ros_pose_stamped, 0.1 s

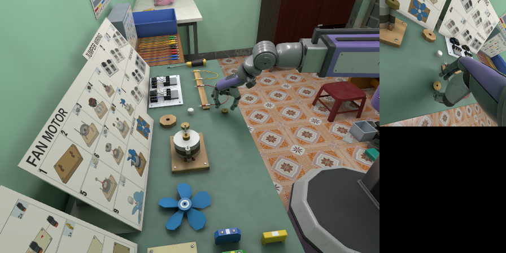R 658 -156 36, 0 0 -100, 87 -49 0, 40, tips 15 20 122, 23 75 123, 6 75 123, -8 31 78, -18 32 70. Base. Camera 816 528 538, -2 -76 -65, -99 9 -7
pose: {position: {x: 0.6580, y: -0.1559, z: 0.0362}, orientation: {x: 0.863, y: 0.505, z: -0.001, w: 0.000}}
gripper: {position: 0.0397}
thumb: {thumb_x: 0.0152, thumb_y: 0.0204, thumb_z: 0.1218}
index: {index_x: 0.0235, index_y: 0.0750, index_z: 0.1233}
middle: {middle_x: 0.0062, middle_y: 0.0753, middle_z: 0.1230}
ring: {ring_x: -0.0085, ring_y: 0.0314, ring_z: 0.0781}
little: {little_x: -0.0181, little_y: 0.0320, little_z: 0.0702}
base: {forward: 0.0000, left: 0.0000, turn_left: 0.000}

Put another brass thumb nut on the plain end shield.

pose: {position: {x: 0.6575, y: -0.1565, z: 0.0335}, orientation: {x: 0.863, y: 0.505, z: -0.001, w: 0.000}}
gripper: {position: 0.0393}
thumb: {thumb_x: 0.0154, thumb_y: 0.0203, thumb_z: 0.1218}
index: {index_x: 0.0234, index_y: 0.0750, index_z: 0.1233}
middle: {middle_x: 0.0061, middle_y: 0.0747, middle_z: 0.1229}
ring: {ring_x: -0.0083, ring_y: 0.0312, ring_z: 0.0774}
little: {little_x: -0.0177, little_y: 0.0329, little_z: 0.0704}
